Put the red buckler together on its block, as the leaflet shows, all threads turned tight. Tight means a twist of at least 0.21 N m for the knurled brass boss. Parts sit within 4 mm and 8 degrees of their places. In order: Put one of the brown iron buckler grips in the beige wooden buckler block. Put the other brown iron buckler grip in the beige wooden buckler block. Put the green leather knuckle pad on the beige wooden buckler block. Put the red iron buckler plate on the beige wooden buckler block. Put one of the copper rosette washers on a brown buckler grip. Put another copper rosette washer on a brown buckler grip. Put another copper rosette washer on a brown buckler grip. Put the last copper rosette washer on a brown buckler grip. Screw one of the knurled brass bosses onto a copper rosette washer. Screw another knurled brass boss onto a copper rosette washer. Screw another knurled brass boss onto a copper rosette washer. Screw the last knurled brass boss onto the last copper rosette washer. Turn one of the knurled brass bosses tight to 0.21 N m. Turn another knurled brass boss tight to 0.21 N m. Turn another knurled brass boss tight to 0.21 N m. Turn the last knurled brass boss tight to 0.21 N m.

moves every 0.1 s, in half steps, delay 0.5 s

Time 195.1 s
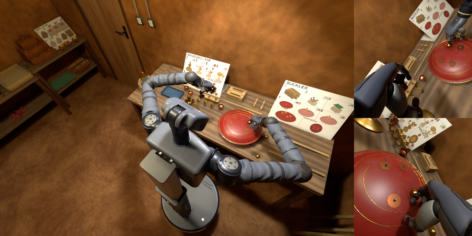C553 R605766423500600501481499598020t515520624i516566624m506543574r490540566l478539560e617705321 L528712457500600500411500455029t516483607i517423608m506456574r490460566l479461560e431686469

R514500526i498511501
R524500520i497510501
R530500512
R529500500i498500500 L503500499
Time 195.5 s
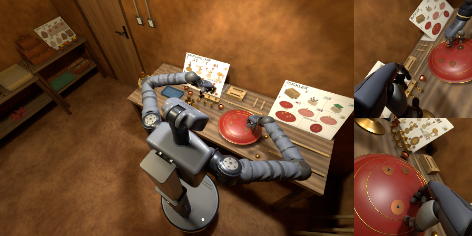C553 R601766425500600500480500598021t515520624i516568625m506543574r490540566l478539560e617704324 L528712457500600500411500455029t516483607i517423608m506456574r490460566l479461560e431686469

R523498493i499497499
R519498487i500495499
R515500481i501492499
R506502477i501491500
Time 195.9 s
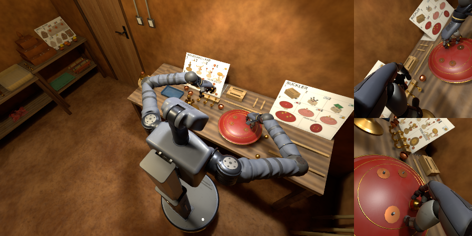C553 R602766430500600500480500598027t515520624i515580626m506543575r490540566l478539560e617705329 L528713457500600500411500455029t516483607i517423608m506456574r490460566l479461560e431686469

R497500477i502490500
R489500477i502488500
R479500479i503488499
R472502485i503490499
